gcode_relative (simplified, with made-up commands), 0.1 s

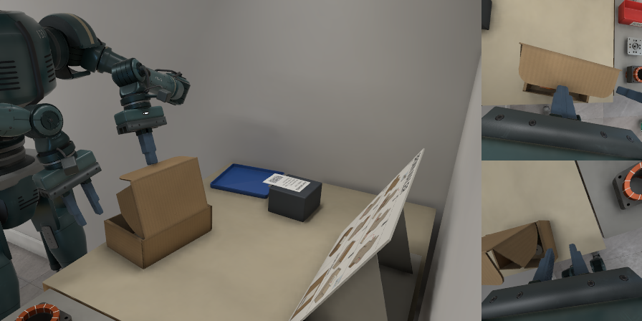R 404 -143 989, 26 17 -95, -27 -93 -24, 30. L 428 49 1046, 37 -18 -91, -29 -96 7, 0. Base. Camera 967 -709 1408, -35 86 -37, 92 39 3

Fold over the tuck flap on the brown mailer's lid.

T1 G91 G1 X17.0 Y-4.4 Z10.2 A1.2 B3.2 C1.4 S29.9
T2 G91 G1 X-7.2 Y2.0 Z-8.1 A-0.3 B-1.9 C0.4 S0.0
